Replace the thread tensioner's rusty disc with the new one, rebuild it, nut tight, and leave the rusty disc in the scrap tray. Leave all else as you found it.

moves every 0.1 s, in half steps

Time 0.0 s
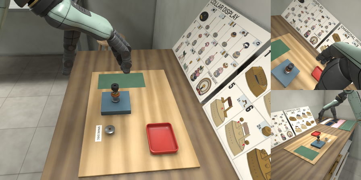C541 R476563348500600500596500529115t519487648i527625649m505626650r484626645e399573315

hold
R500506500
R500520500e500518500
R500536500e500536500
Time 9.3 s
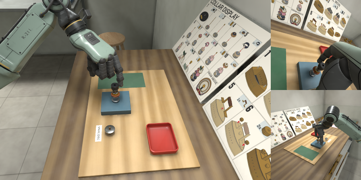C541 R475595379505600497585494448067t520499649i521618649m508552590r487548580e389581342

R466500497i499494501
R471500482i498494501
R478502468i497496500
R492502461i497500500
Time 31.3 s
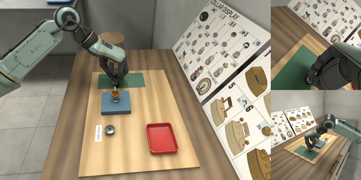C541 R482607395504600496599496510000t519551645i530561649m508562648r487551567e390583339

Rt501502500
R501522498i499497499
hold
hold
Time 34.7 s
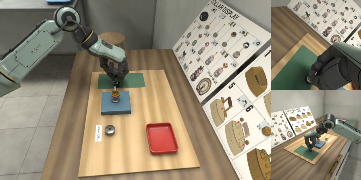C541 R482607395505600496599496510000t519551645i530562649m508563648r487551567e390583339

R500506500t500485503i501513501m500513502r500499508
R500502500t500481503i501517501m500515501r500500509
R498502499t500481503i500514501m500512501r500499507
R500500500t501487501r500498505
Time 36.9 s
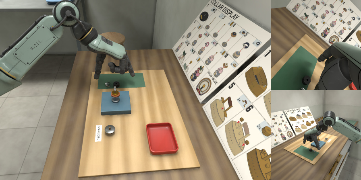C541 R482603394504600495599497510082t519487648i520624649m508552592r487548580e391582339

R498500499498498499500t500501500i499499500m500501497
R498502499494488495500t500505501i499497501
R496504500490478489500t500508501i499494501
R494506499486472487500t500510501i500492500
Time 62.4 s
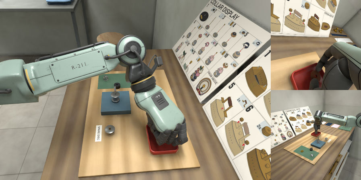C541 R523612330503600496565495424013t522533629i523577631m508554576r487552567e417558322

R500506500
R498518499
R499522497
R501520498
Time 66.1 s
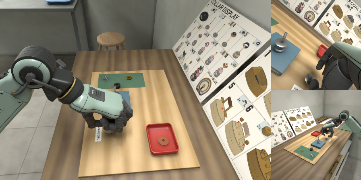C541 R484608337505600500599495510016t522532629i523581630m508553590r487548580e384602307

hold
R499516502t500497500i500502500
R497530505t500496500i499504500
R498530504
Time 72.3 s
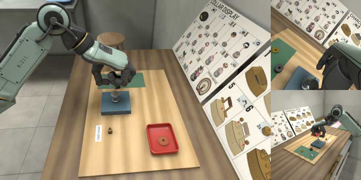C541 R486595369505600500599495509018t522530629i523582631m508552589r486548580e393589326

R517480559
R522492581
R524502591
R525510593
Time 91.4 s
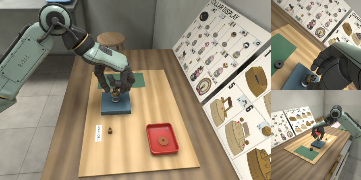C541 R485597368504600495599497510030t519532649i531581650m508581650r486548580e392589326

R499476502
R499460506
R498462523
R498474539
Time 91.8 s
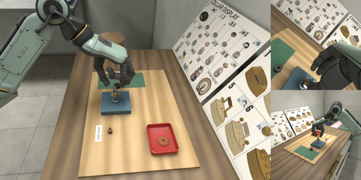C541 R485592370504600495599496510030t519532649i531581650m508581650r486548580e394585329

R497488530
hold
hold
hold
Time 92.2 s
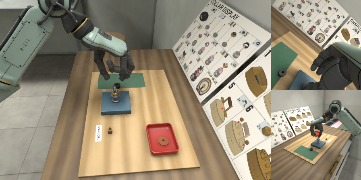C541 R484589374504600495599497510030t519532649i531581650m508581650r486548580e395584332

hold
Rt500495501i499507501m499496497
Rt500482503i496521503m498481483
Rt500469501i495533501m499475464
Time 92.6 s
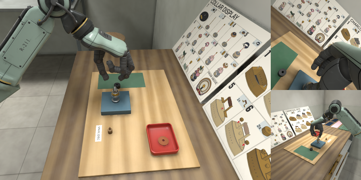C541 R484589374504600495599497510038t519525650i530591652m507572644r486548580e395584331

Rt500465498i492531498m501478454
Rt500473496i493522495m501491465
Ri494511497m501500480
Rm500501491
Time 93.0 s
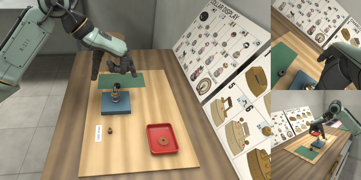C541 R484589374504600495599497510078t519490648i522623649m508551597r487548580e395584331

Rm500500495
Rt501501500i500499500
R501500507t501505501i500496501m500500499
R500500515t500508501i500494501
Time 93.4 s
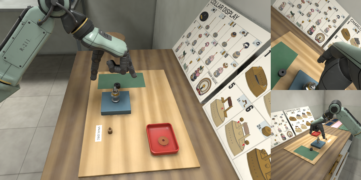C541 R485589375504600495599497510077t520489648i520619650m508552590r487548580e395583332

R500500520t500510501i500494500
R498502523t500510500i500494499
R498504528503500499500t500510500
R498506532t500510500
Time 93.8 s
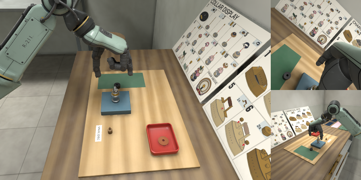C541 R484590379504600495599497510061t520501649i520609652m508552590r486548580e394582334

R498510532t500509499i500497499
R499514530503500499500t500510493i500493500
R498518528t501511485i500491495
R497520525t502509483i500490489
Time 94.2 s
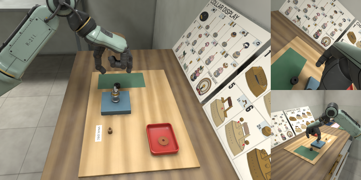C541 R484593387504600497599496510041t520517641i520601649m508552590r487548580e393581337

R499524522503500499500t501504490i501491485
R500526520t501503494i501495491
R500528515t500505497i499501507m500500499r500500499
R499530513503500499500t500501498i499502503m501500500r500501500
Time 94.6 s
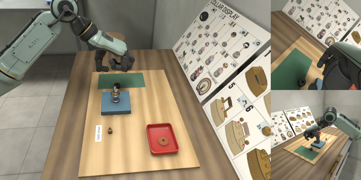C541 R484598391504600498599496509030t522524629i520594639m508552589r486548579e392582338

R499532511t500499502i501498495m500500501r500500501
R498530508t500500502i501496495m500500499r500500499
R500530504t500504501i501495499m500500496r500500496
R499530502503500499500t500506499i501494500
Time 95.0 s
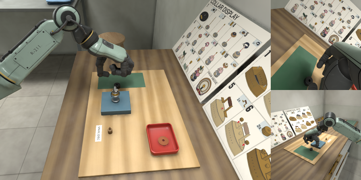C541 R484605393505600499599495509027t522525631i521590637m508552588r487549578e390584337

R499526502m500500496r500500496
R499520502m500500496r500500497
R500516500m500500496r500500497
R500514500t500501498i500499497m500500496r500501497
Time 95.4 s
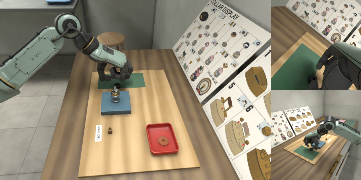C541 R484610394505600500599495509021t522529630i522586636m508553582r487549573e389586336

R500508500502500501500t500494499i500505495m500500507r500500506
Ri500505496
Ri500503497
Rr500500502
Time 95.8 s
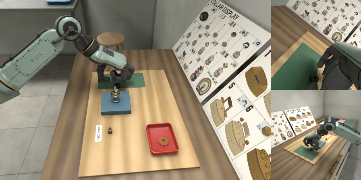C541 R484611394505600501599495509028t522524629i522589630m508552589r487549579e389586336

R501498498
R504498491
R507500485
R503500488
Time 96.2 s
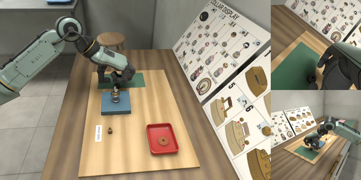C541 R485611392505600501599495509028t522524629i522589630m508552589r487549580e389587335

hold
R500500500
hold
R500502500t500502500i500499500
R502514501t500505500i500495500
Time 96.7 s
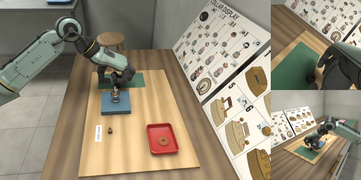C541 R484611392505600501599495509028t522524629i522589630m508552589r487549580e389587334

R502530501
R502530501i500499500
R500522500i500499500m500500499r500500499
R500510500t500499500m500500501r500499500
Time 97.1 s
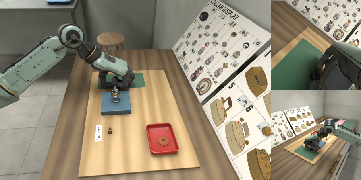C541 R485617392505600501599495509021t522528629i522585630m508552589r487549580e388588334

Rt500499500i500500501m500500501r500500501
Rt500502500i500498500m500500499r500500499
Rt500501500i500499500m499500500r500501500
Ri500498500m499500500
Rm500500501r500500501
Rt500504500i500495500
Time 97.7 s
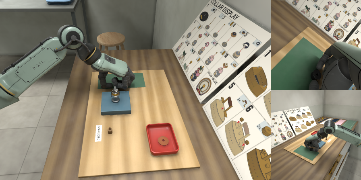C541 R485617392505600501599495509020t522529629i523583631m507552589r487549580e388588334

Ri501495500
Rt501504500i501495500
Rt500503500i500495500
Rt500502500i500495500
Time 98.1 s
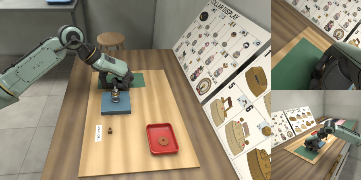C541 R485617392505600501599495509012t522534629i523577631m508552590r487549580e388588334

Rt500502500i501495500
Rt500499499i500498499
Rt501504498i501496497m500500497r500500497
Rt501508497i501493496m500499496r500500496
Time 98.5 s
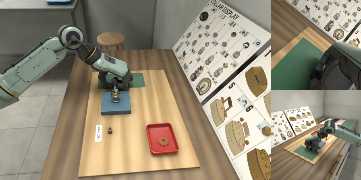C541 R485617392505600501599495509010t522534628i524574630m508552589r487549579e388588334

Rt501509496i501492496m500500496
R500498500t501510497i502490497m500500496r500500497
R500490500500498500500i502490496m500500496r500500497
R500478500500494500500m500500496r500500497
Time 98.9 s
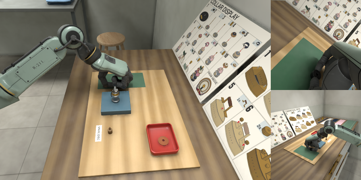C541 R485617392505600501599495510008t523536629i524573631m508552583r487549574e388588334

R501460498500482500500m500500496r500501497
R501448494500470500500m500500496r500501497
R502444486500466500500
R502446481500464500500m500501497r500501497
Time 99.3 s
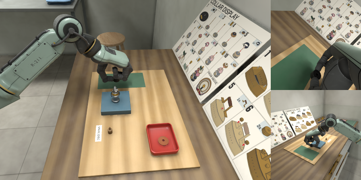C541 R485608391505600501597495526008t523536629i524573631m508552579r487550571e391587331

R502450472500464500500
R502458463500466500500
R503466455502466501500m500501499r500501498
R503474451501464503500
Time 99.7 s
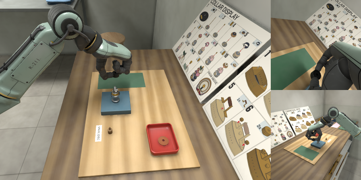C541 R485597383505600503584494553008t523536629i524573631m508554576r487551568e396587325

R503484446499464502500
R504490444499466502500
R504496449501470503500
R502498457502474501500
